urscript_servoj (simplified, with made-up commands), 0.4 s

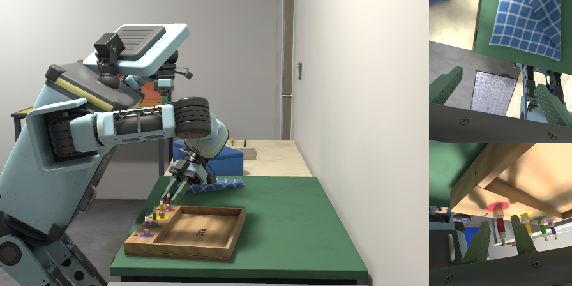R joints 130 10 -114 104 -53 101 41, 318 -107 74, -51 -52 -69, 72 -69 -1, 33. L joints 72 96 -1 135 -54 115 -128, 255 387 270, 0 0 -100, 0 -100 0, 110. Torso joints 386. Base. Camera 506 -1806 557, -3 98 -18, 100 3 0
right: servoj([2.2603, 0.1707, -1.9910, 1.8129, -0.9181, 1.7657, 0.7098])
right: rq_move(179)
left: servoj([1.2559, 1.6677, -0.0087, 2.3632, -0.9389, 2.0116, -2.2418])
left: rq_move(0)
set_torso([0.386])
set_base([0.000, 0.000, 0.0000])

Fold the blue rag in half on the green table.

right: servoj([2.2753, 0.1792, -1.9724, 1.8186, -0.9149, 1.7578, 0.7101])
left: servoj([1.2618, 1.6875, -0.0255, 2.3635, -0.9394, 1.9943, -2.2567])
